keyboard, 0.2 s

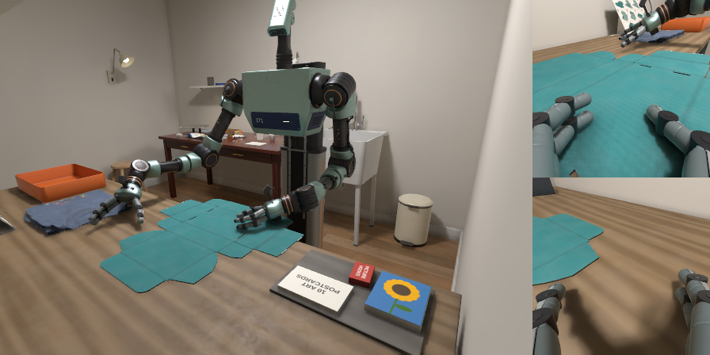R -499 397 860, 2 45 -89, -100 -6 -5, 126, tips 0 -75 145, 12 74 147, -12 73 147. L -95 413 878, -96 27 -10, -7 13 99, 63, tips 0 38 145, 12 -42 146, -12 -40 146. Base. Camera 1230, -1 29 96, 100 2 0

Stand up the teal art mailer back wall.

R> a2 f9 s12 k1 L> z10 thumb 0 2 1 middle 0 -1 0
